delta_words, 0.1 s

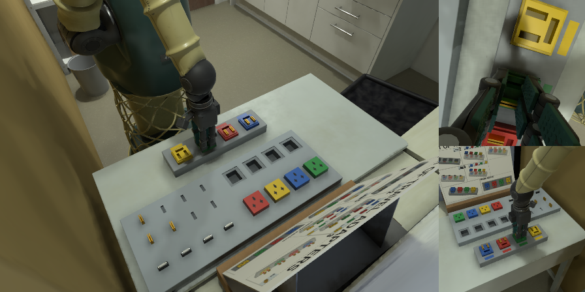R -69 636 547, -1 100 0, -52 -1 86, 21. Camera 705, -3 77 63, 100 4 0

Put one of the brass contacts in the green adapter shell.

R right 1 down 1 tipaway 0 open 15
